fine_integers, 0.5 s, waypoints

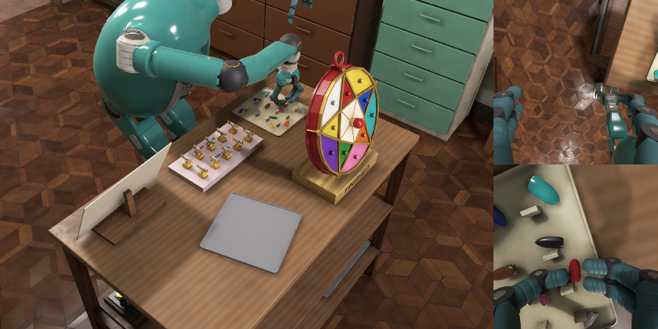R 458 107 4, 0 1 -100, 44 90 1, 15, tips 0 -16 129, 12 15 130, -12 15 131. L 362 379 211, 1 0 -100, 0 -100 0, 126, tips 0 75 145, 12 -74 147, -12 -74 147. Base. Camera 1063 -1255 1090, -35 64 -68, 87 50 2
45805,10746,450,7037,30609,147,1450,0,-1632,12947,1151,1521,13028,-1151,1535,13072,36173,37867,21074,31400,-2,135,12610,0,7514,14544,1152,-7407,14654,-1152,-7407,14654,0,0,0

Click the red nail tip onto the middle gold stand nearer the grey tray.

45801,10740,343,7035,30608,119,428,0,-1110,12754,1152,1041,13002,-1152,1056,12956,36179,37856,21081,31401,-1,134,12610,0,7515,14544,1152,-7407,14654,-1152,-7407,14654,0,-1,0
